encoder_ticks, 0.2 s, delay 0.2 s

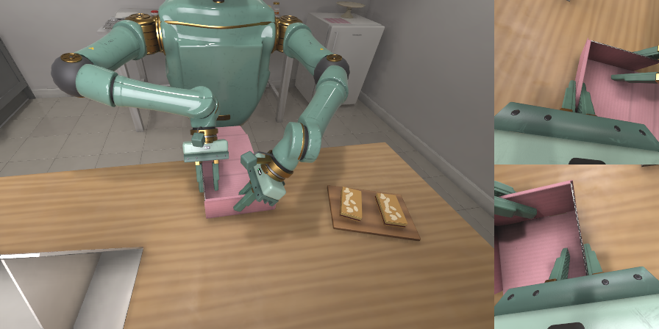R joints 101 27 -102 110 -155 93 59, 556 -86 18, 51 -2 -86, 3 -100 4, 28. L joints 100 10 -99 52 -76 70 -77, 644 -20 38, 0 -58 -81, -100 -2 1, 6. Torso joints 232. Base. Camera 996 -91 491, -72 17 -67, 19 98 5
3197,2358,893,3297,285,3109,2723,28,3185,2164,926,2637,1189,2841,1174,6,232,0,0,2048

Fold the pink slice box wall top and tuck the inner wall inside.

3191,2354,889,3287,288,3104,2719,28,3127,2198,983,2656,1228,2782,1142,7,231,0,0,2048
